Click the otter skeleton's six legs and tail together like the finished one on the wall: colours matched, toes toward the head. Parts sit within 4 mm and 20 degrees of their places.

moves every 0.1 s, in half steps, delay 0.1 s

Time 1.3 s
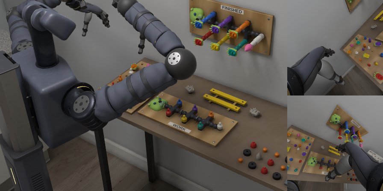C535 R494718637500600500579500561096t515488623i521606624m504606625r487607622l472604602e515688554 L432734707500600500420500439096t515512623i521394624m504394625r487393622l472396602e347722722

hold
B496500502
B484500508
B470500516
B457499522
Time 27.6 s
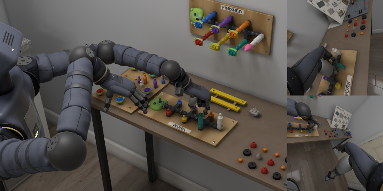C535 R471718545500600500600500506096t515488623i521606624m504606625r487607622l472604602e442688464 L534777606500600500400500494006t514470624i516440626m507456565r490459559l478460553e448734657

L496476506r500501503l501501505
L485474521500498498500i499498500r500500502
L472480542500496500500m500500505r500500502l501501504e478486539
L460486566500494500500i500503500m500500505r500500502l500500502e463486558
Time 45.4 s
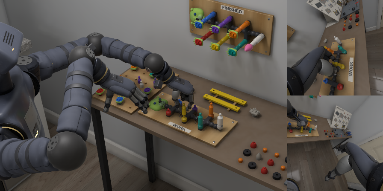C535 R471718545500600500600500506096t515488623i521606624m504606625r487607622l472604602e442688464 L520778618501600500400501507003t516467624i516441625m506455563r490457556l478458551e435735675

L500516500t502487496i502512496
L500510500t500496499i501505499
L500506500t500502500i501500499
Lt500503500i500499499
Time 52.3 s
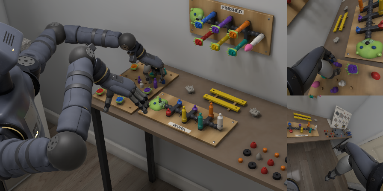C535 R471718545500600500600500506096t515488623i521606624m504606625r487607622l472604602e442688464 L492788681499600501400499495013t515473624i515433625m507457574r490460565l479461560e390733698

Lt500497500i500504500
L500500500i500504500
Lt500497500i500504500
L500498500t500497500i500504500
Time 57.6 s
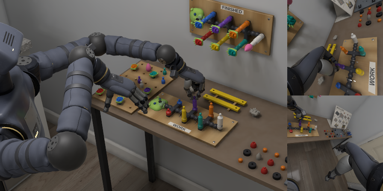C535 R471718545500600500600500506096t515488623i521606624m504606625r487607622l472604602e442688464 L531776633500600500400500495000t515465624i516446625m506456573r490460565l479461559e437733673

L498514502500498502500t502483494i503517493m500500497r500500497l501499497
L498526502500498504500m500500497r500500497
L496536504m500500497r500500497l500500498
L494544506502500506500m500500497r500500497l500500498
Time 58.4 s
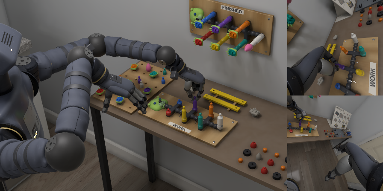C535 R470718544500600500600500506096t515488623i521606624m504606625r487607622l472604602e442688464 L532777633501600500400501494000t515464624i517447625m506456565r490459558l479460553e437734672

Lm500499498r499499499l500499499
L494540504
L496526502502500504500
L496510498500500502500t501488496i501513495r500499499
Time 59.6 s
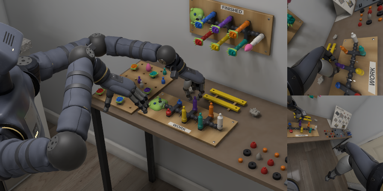C535 R471718545500600500600500506096t515488623i521606624m504606625r487607622l472604602e442688464 L531776633500600500400500494013t515473624i517434625m506457566r490460559l478460554e437734672

L488470505i499497500m500500506
L475472511m500500506r500500502l501501504
L451484523i500503500m500500504r500500502e460488540
L430494532r500500502l501500502e443494553
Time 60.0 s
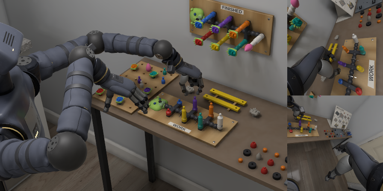C535 R471718545500600500600500506096t515488623i521606624m504606625r487607622l472604602e442688464 L527771634500600500400500494016t515474624i516430625m506457572r490460563l479461558e435732675

L418498537m500500502r500500502l500500501e431496558
L414500537i499501500r500500502
L414500537500500500500
L414500539
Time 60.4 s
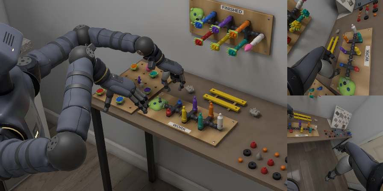C535 R471718545500600500600500506096t515488623i521606624m504606625r487607622l472604602e442688464 L507770643501600500400501494015t515474624i515431625m506457574r490460566l479461560e417731689

L412500539
L414500539
L414500539
L416504537
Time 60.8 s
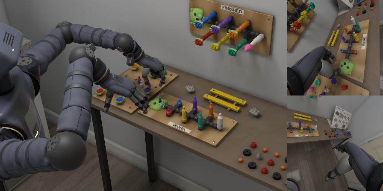C535 R471718545500600500600500506096t515488623i521606624m504606625r487607622l472604602e442688464 L490770651501600500400501494015t515474624i515431625m506457574r490460566l479461560e402731696

L426512532
L441520527
L465530516
L486534505
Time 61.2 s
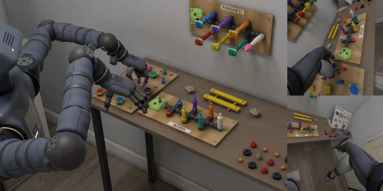C535 R471718545500600500600500506096t515488623i521606624m504606625r487607622l472604602e442688464 L475774657501600500400501494015t515474624i515431625m506457574r490460566l479461560e383729700

L498524500
hold
hold
hold
L502520502
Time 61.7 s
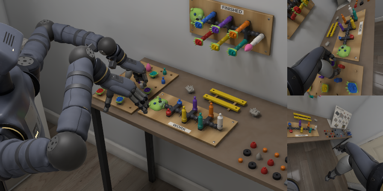C535 R471718545500600500600500506096t515488623i521606624m504606625r487607622l472604602e442688464 L474778657500600500400500494015t515474624i515431625m506457574r490460566l479461560e381729700

L502542504
L500548502
L500542502t500497500i500503500
L500526500t500496500i500504500
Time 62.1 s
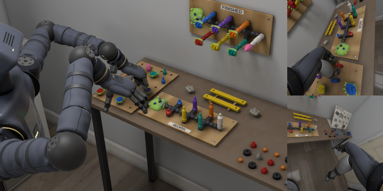C535 R471718545500600500600500506096t515488623i521606624m504606625r487607622l472604602e442688464 L474786658500600500400500494015t515474624i515431625m506457574r490460566l479461560e382730700

L500514500
Lt500496500i500504500
Lt500497500i500504500
Lt500497500i500504500
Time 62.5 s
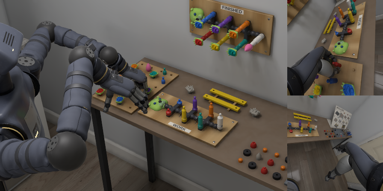C535 R471718545500600500600500506096t515488623i521606624m504606625r487607622l472604602e442688464 L475789658500600500400500494008t515470624i515435625m506457574r490460566l479461560e382731700

L498498498t500497500i501504500
L498488498t500497500i501504500
L500474500t500499500i500502500
L506458496t500494498i500506498m500500499r500500499l500500499
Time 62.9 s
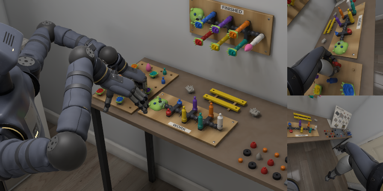C535 R471718545500600500600500506096t515488623i521606624m504606625r487607622l472604602e442688464 L474788658500600500400500494005t515468624i516438626m506457574r490460566l479461560e382731700

L511448489t501486495i502513495m500500497r500500497l501500498
L529446472t502481493i503518493l501500497
L547450453500500498500m500500497r500500497e570496492
L563468440i503518493m500500497r500500497l501500497
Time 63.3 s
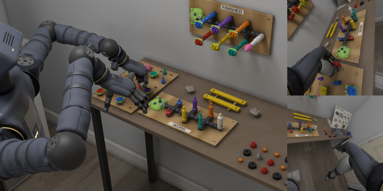C535 R471718545500600500600500506096t515488623i521606624m504606625r487607622l472604602e442688464 L478777655500600500400500494002t515466624i516440625m506457572r490460564l479461558e386730699

L568482434502500498500t502482494m500500497r500500497
L570496432m500500497r500500497l501499498
L568500434500500498500m500500497r500500497l500500498
L561506441
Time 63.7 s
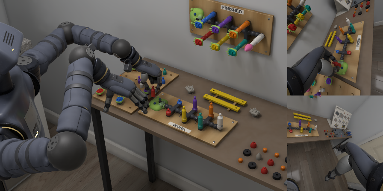C535 R471718545500600500600500506096t515488623i521606624m504606625r487607622l472604602e442688464 L492773641501600501400501494002t515466624i516440625m506457569r491460560l480461555e407731694

L551510449m500500497r500499498l500500498
L534518464
L519524479500500498500m500500497l500499499
L508516494m500499498r499499499l500499499
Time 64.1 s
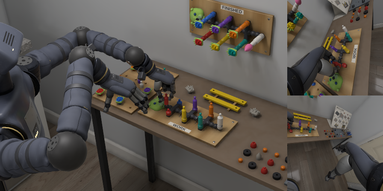C535 R471718545500600500600500506096t515488623i521606624m504606625r487607622l472604602e442688464 L504776630502600500400502494002t515466624i516440625m506456565r491460558l479461552e422734686

L502504500
hold
Lm500499499r500499499l500499499
hold
L500506500498500500500t502483494i503516494r500498499
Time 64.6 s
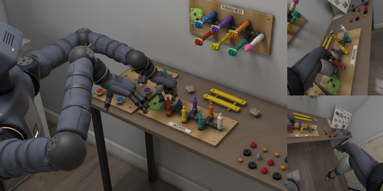C535 R471718545500600500600500506096t515488623i521606624m504606625r487607622l472604602e442688464 L505777629502600500400502494003t515466624i516440625m506455563r490458556l478459551e422734686

L498512502
L498516502498500500500
L500516500t502488496i502512496
L500510500t500496499i500504499
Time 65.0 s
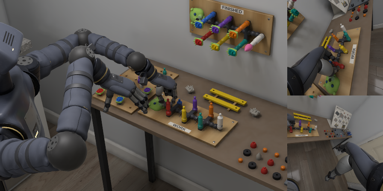C535 R471718545500600500600500506096t515488623i521606624m504606625r487607622l472604602e442688464 L505780630502600499400502494003t515466624i516440625m506455563r490457556l478459551e421736686

L500504500t500501500i500499500
L500502500t500502500i500498500
L500498500t500503500i500497500
L500480498500500502500t500503500i499497500
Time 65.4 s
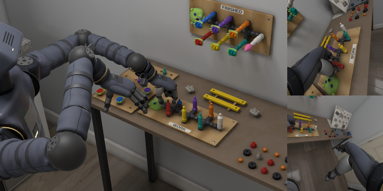C535 R471718545500600500600500506096t515488623i521606624m504606625r487607622l472604602e442688464 L505781630502600499400502494007t515468624i516438625m506455563r490457556l478459551e421736686

L502464496502500504500
L502472498t500503500i499498500m500501505r500501502l500500503
L500490498i500498500m500501504r500502506l500501503
Lt500502500m500501508r500502504l501502506e498492502
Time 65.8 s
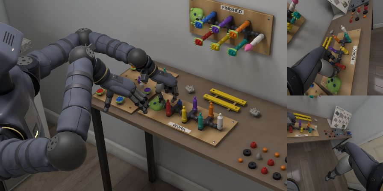C535 R471718545500600500600500506096t515488623i521606624m504606625r487607622l472604602e442688464 L505776629501600500400501494011t515471624i515435625m507456565r490458557l478459552e422734685

Lt500496500i500504500m500501509r500502508l501502507
Li500504500
Li500504500
Lt500497500i500505500
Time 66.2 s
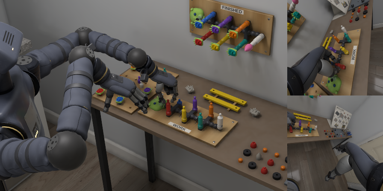C535 R471718545500600500600500506096t515488623i521606624m504606625r487607622l472604602e442687464 L505776629501600500400501494007t515469624i515437625m507457574r490460565l479461559e422733685

Lt500497500
Li501505500
Lt500497500i501505500
Lt500497500i501505500
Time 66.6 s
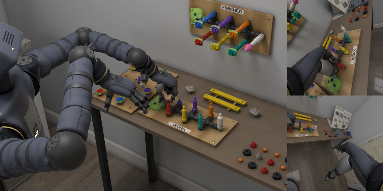C535 R471718545500600500600500506096t515488623i521606624m504606625r487607622l472604602e442687464 L505776629501600500400501494001t515466624i516442626m507457575r490460566l479461560e422733685

Lt500497500i500505500
Lt500498499i500504498m500500499
Lt501491497i502510496m500500497r500499498l500500498
Lt502485494i503515493r500500497
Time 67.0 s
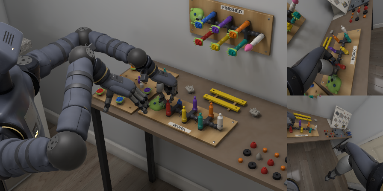C535 R471718545500600500600500506096t515488623i521606624m504606625r487607622l472604602e442687464 L505776629501600500400501494000t515465624i516445626m507457574r490460566l479461560e422733685

L500502500t502483494i503515494m500500497l501500497
L500514502500500502500m500500497r500500497l501499497
L498526502500500504500i502515494m500500497r500500497
L496534502m500500497r500500497l500500498
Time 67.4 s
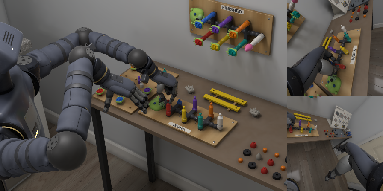C535 R471718545500600500600500506096t515488623i521606624m504606625r487607622l472604602e442687464 L505777629500600500400500494000t515463623i518446625m507457570r490460562l479461556e422733685

L494542504500500506500m500500497r500500497l500500498
hold
L494542504t502486495m500500497r500499497l500499498
hold
Lm500500497l500499498
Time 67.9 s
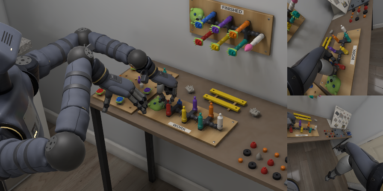C535 R470718544500600500600500506096t515488623i521606624m504606625r487607622l472604602e442687464 L505777629501600499400501494000t514463623i518447625m507457565r490459558l479460553e422734685

L494538504
L496524502500500506500m500499498r499499499
L498510500500500502500t502489497i501511496
L498504500t500496499i500504499m500500501r500499500
L498504500t500501500i500499500r501501501
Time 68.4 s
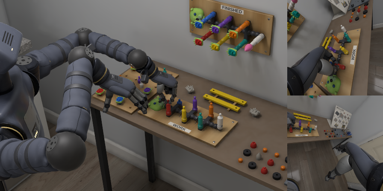C535 R471718545500600500600500506096t515488623i521606624m504606625r487607622l472604602e442688464 L505777629501600499400501494000t514463623i517447625m507456563r490459557l478459552e422734685

L498502500t500502500i500498500
Lt500503500i500497500
Lt500504500i500496500
L500498500t501509500i499487500m500501504r500501502l500500503
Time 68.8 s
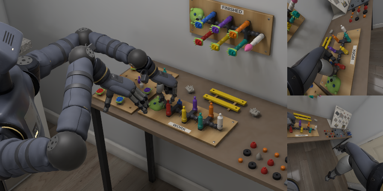C535 R471718545500600500600500506096t515488623i521606624m504606625r487607622l472604602e442687464 L505777629500600499400500494002t514467624i517443625m507456565r491460558l479459552e422734685

L500488500i498485500m500500505r499499505l500501503
L496478502i498490500m500500503r499499505
L483476513i499498500m500500506r499500504l501502503
L468478528r500501503l501502503
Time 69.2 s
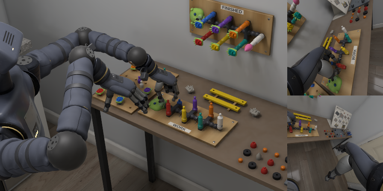C535 R471718545500600500600500506096t515488623i521606624m504606625r487607622l472604602e442687464 L503773630500600500400500494015t515474624i515430625m507457569r490459563l479460555e421733686

L452484545m500500502r500501503
L439490555m499499502l500500502
L433496562
L431498564
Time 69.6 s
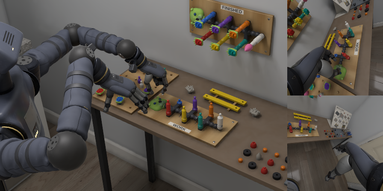C535 R471718545500600500600500506096t515488623i521606624m504606625r487607622l472604602e442687464 L493771640500600500400500494015t515474624i515431625m506457573r490460566l479462558e411731692

L429500562m500500501l500499501
L429502562
L429504564
L431508562
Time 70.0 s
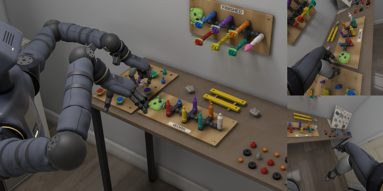C535 R471718545500600500600500506096t515488623i521606624m504606625r487607622l472604602e442687464 L477771654500600499400500494015t515474624i516431625m506457574r490460566l479461559e389729699

L439514555
L451518547502500500500e426492500
L468526530e452498499
L483528515e476500497
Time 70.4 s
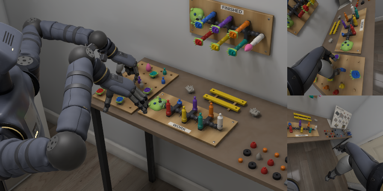C535 R471718545500600500600500506096t515488623i521606624m504606625r487607622l472604602e442688464 L464775665501600500400501494015t515474624i516431625m506457574r490460566l479461559e367726699

L494518506
L498506502
hold
L500500500
L500504500
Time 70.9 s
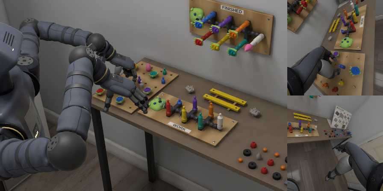C535 R471718545500600500600500506096t515488623i521606624m504606625r487607622l472604602e442688464 L463778666501600500400501494015t515474624i516431625m506457574r490460566l479461559e365726699

L500522500
L500542502500500502500
L502548502
L500544500t500498500i500503500
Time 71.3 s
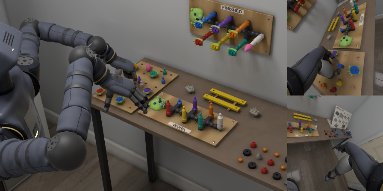C535 R471718545500600500600500506096t515488623i521606624m504606625r487607622l472604602e442688464 L463784667500600500400500494015t515474624i516431625m506457574r490460566l479461559e367726699

L500528500t500497500i500504500
L500512500
L500502498t500497501i500504500
Li500504500
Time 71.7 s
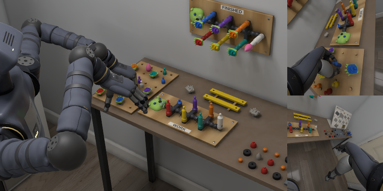C535 R471718545500600500600500506096t515488623i521606624m504606625r487607622l472604602e442688464 L464789667500600500400500494011t515472624i516435625m506457574r490460566l479461559e367727699

L500500500t500497500i500504500
L500498500t500495500i500504500
L500488500t500495500i500504500
L500472500i500505500
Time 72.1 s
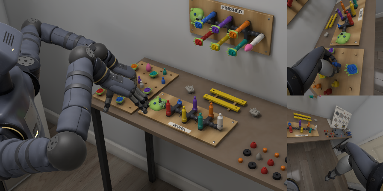C535 R471718545500600500600500506096t515488623i521606624m504606625r487607622l472604602e442688464 L463789667500600500400500494006t515468625i516439626m506457574r490460566l479461559e367726699

L508456496t500494498i501507498m500500499
L520448491t501487495i502514495m500500497r500500497l500500498
L545450479t502480492i503519491l501500497
L570456470500500498500i503518493m500500497r500500497
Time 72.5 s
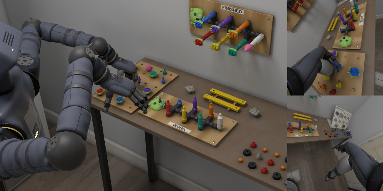C535 R471718545500600500600500506096t515488623i521606624m504606625r487607622l472604602e442688464 L467779665500600500400500494004t515468624i516441625m506456573r490460564l479461558e372727700

L588470463t502479493i503519493m500500497r500500497l501499498
L594482459t502480493m500500497r500500497l500500498
L594492459m500500497l500500498e607508482
L594498459500500498500m500500497r500500497l500500498e601504474
